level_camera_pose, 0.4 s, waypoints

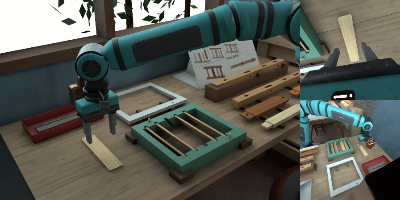R -151 500 746, 1 100 0, -81 0 -58, 66. Camera 575, -1 46 89, 100 2 0
R462625437501600500419500442066

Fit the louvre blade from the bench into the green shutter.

R460641439501600500418501442066
